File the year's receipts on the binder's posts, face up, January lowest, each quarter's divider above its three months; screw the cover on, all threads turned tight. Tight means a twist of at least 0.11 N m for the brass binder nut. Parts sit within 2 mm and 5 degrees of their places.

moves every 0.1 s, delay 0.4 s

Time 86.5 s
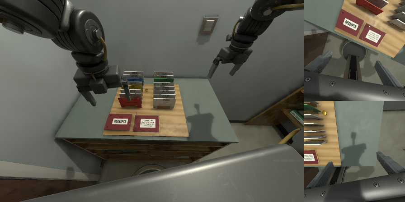C550 R586579355500600500598500518110e619493299 L465574308500600500598500518110e423470272

B500500542
R501500499 L501500500 B500500535
B500500526
B500500518
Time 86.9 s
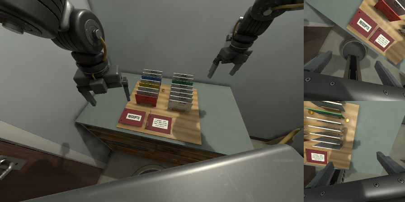C550 R586580354500600500598500518110e618493299 L465574308500600500598500518110e423470271

R502500499 L502499500 B500500510
hold
hold
hold
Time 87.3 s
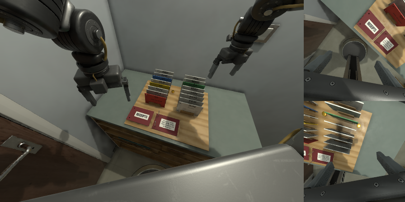C550 R587580354500600500598500518110e617493301 L465574308500600500598500518110e422470270

hold
hold
hold
R501499500
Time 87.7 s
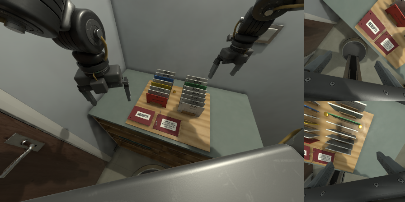C550 R587580354500600500598500518110e617494301 L466573308500600500598500518110e422470270

R504498499
R507497498501500500500
R511496497502501500500
R516494496502501500500e509497486
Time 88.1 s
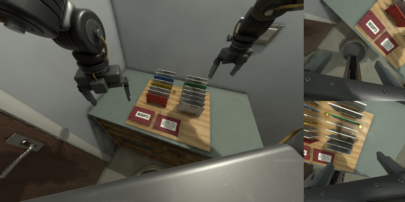C550 R587580354500600500598500518110e618494301 L466573308500600500598500518110e422470270

R520492495503501500500e510496483
R523491494503501500500e513497480
R525491492504501501500e516499477
R528492490504501501500e518500475
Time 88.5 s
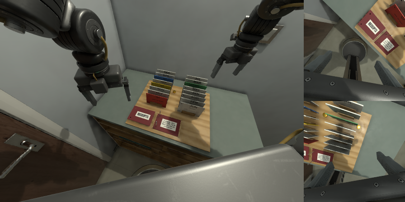C550 R590578353500600502598500518110e619494299 L466573308500600500598500518110e422470270

R530493488504501501500e519502472
R531495486504500502500e520504471
R530497484504500502500e521507469
R529499483504500503500e522510468
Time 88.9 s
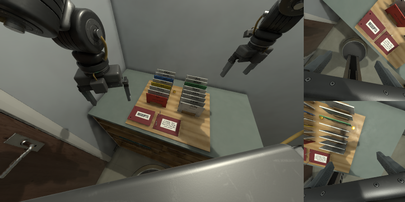C550 R600575351499600507599500516110e625492291 L466573308500600500598500518110e422470270

R528502482504499504500e523514468
R526506481504498504500e523518468
R521510481504497504500e522521470
R517514482504496505500e522525472
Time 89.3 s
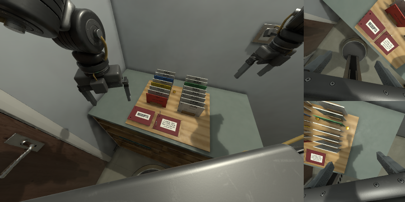C550 R613573344495599513599503516110e636495276 L466573308500600500598500518110e422470270

R512516484504495506500e521528474
R507519486504494507500e520532478
R501522488504492507500e518534482
R495523491504490507500e516535487
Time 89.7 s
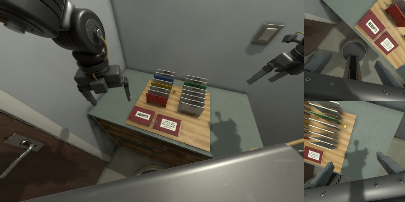C550 R622577337487597519598509520110e645504263 L466573308500600500598500518110e422470270

R490523494505489506500e514537491
R485522497505488506500e512537496
R480521499505486506500e510537502
R476519501505485506500e508535506
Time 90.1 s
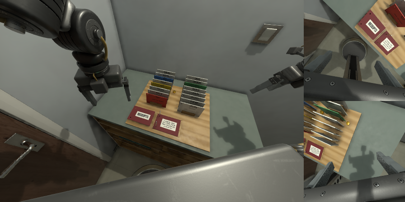C550 R624584332477595522594516530110e651514256 L466573308500600500598500518110e422470270

R473517504506484505500e506534510
R471515506507484504500e504531512
R469512507507483503500e502526516
R469509507507483502500e500524519
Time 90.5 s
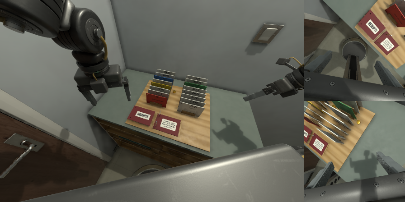C550 R616594331463590523584521550110e657533255 L466573308500600500598500518110e422470270

R469506507507484501500e499520520
R470504507507484501500e498517521
R472502506507484500500
R474500506507485499500
